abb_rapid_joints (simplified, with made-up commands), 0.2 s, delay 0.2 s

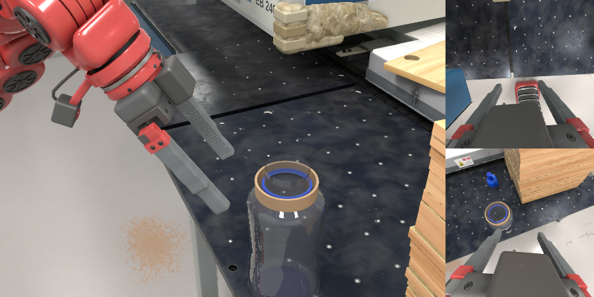R joints 40 15 -34 32 -72 -40 -42, 562 -438 1173, 50 -21 -84, -47 -88 -6, 80. L joints -20 36 7 1 -6 -38 4, 710 78 1224, 0 0 -100, 0 -100 0, 80. Torso joints 822. Camera 404 -837 1484, 32 77 -55, 91 -40 -4
T_ROB_R: MoveAbsJ [40.3,14.9,-34.4,31.7,-72.2,-39.6,-42.2], v10, fine, tool0;
T_ROB_R: g_MoveTo 79.7;
T_ROB_L: MoveAbsJ [-20.3,36.5,7.5,1.2,-5.5,-37.9,4.0], v10, fine, tool0;
T_ROB_L: g_MoveTo 80.0;
Set_torso [821.8];

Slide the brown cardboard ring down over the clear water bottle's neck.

Stop;
